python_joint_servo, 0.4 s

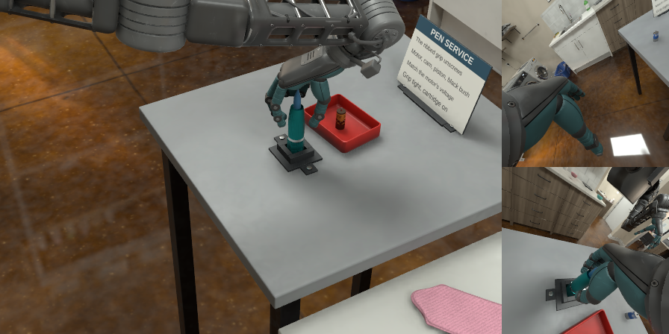R joints 77 61 -94 41 118 -110 -149, 442 -591 80, -3 4 -100, -62 78 5, 38, tips 15 21 125, 24 73 126, 7 73 125, -10 40 66. L joints 19 -8 -55 119 -22 -113 44, 381 -77 137, 0 0 -100, -100 0 0, 96, tips 15 12 123, 21 -106 124, 4 -106 125, -13 -107 122. Torso joints 402. Camera -370 -1308 916, 53 54 -66, 71 -70 -1
right.servo_j([1.353, 1.073, -1.645, 0.717, 2.056, -1.919, -2.598])
right.gripper.move(0.038)
right.move_thumb(0.015, 0.021, 0.125)
right.move_index(0.024, 0.073, 0.126)
right.move_middle(0.007, 0.073, 0.125)
right.move_ring(-0.010, 0.040, 0.066)
left.servo_j([0.324, -0.147, -0.953, 2.081, -0.378, -1.979, 0.759])
left.gripper.move(0.096)
left.move_thumb(0.015, 0.012, 0.123)
left.move_index(0.021, -0.106, 0.124)
left.move_middle(0.004, -0.106, 0.125)
left.move_ring(-0.013, -0.107, 0.122)
torso.move(0.402)

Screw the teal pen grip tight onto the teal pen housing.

right.servo_j([1.353, 1.074, -1.645, 0.718, 2.056, -1.918, -2.597])
right.gripper.move(0.025)
right.move_thumb(0.015, 0.028, 0.125)
right.move_index(0.024, 0.065, 0.126)
right.move_middle(0.007, 0.066, 0.125)
